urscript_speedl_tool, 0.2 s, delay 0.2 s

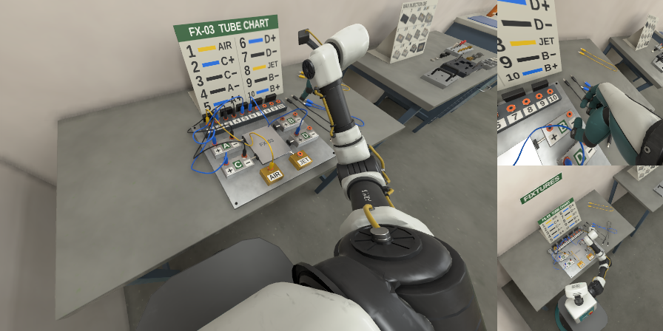R 222 351 533, -23 97 2, 46 10 88, 11, tips 18 28 106, 18 66 108, 6 44 74, -10 40 66, -21 39 59. Base. Head -27 48. Camera 486, 6 84 54, 100 -7 0

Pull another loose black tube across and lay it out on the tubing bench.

speedl(in_tool([0.000, -0.002, -0.001, 0.00, 0.00, 0.00]), a=5)
rq_move(224)
set_thumb([0.000, 0.000, 0.000])
set_index([0.000, 0.000, 0.000])
set_middle([0.000, 0.000, 0.000])
set_ring([0.000, 0.000, 0.000])
set_little([0.000, 0.000, 0.000])
set_base([0.024, -0.171, -0.33])
set_head([0.00, 0.00])
